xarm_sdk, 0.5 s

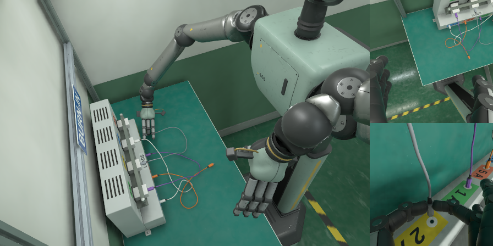R 560 -372 43, 28 65 -71, 1 74 67, 5, tips 0 -14 129, 23 81 144, 0 9 131, -23 76 146. L 378 268 546, 32 -17 -93, -36 -93 5, 126, tips 0 76 145, 23 -74 147, 0 -74 147, -23 -74 147. Base. Camera 554 506 1110, -14 -63 -76, -94 33 -10
right.set_servo_cartesian([559.6, -372.2, 42.6, 136.5, 11.5, 168.6])
right.set_gripper_position(32)
right.move_thumb(0.0, -13.8, 128.9)
right.move_index(23.0, 81.1, 143.8)
right.move_middle(0.0, 8.6, 131.0)
right.move_ring(-23.0, 75.9, 146.2)
left.set_servo_cartesian([378.3, 268.3, 546.2, 176.9, -21.0, -20.1])
left.set_gripper_position(850)
left.move_thumb(0.0, 75.8, 144.9)
left.move_index(23.0, -74.1, 146.5)
left.move_middle(0.0, -74.1, 146.5)
left.move_ring(-23.0, -74.1, 146.5)
base.move(0.0, 0.0, 0.0)

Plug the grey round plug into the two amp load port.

right.set_servo_cartesian([565.0, -372.6, 42.2, 136.7, 11.3, 169.5])
right.set_gripper_position(0)
right.move_thumb(0.0, -4.8, 122.9)
right.move_index(23.0, 77.0, 145.2)
right.move_middle(0.0, -4.4, 123.0)
right.move_ring(-23.0, 76.8, 145.2)
left.set_servo_cartesian([378.6, 268.4, 546.1, 176.9, -21.0, -20.1])
base.move(-0.1, 0.0, 0.0)
